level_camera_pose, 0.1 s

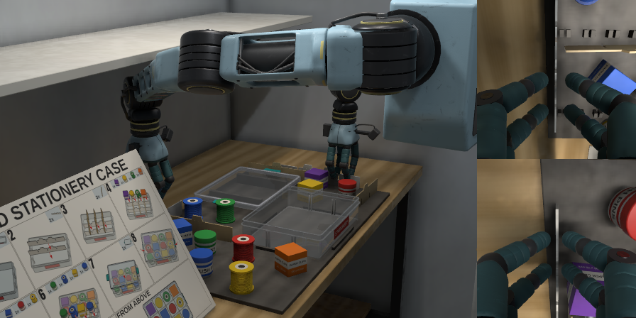R 258 534 1584, 0 100 0, -49 0 -87, 10, tips 19 -13 131, 19 13 131, -19 13 131, -19 -13 131. L -193 483 1298, 0 100 0, 88 0 -47, 15, tips 19 16 131, 19 -16 131, -19 -16 131, -19 16 131. Base. Camera 580, 0 30 95, 100 1 0
R565634646500600500451500413010t500500500i500500500m500500500r500500500 L452621574500600500588500453015t500500500i500500500m500500500r500500500 B500500500

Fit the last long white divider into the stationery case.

R564637646500600500451500413000t500505500i500495500m500496500r500504500 L452621574500600500588500453016i500499499
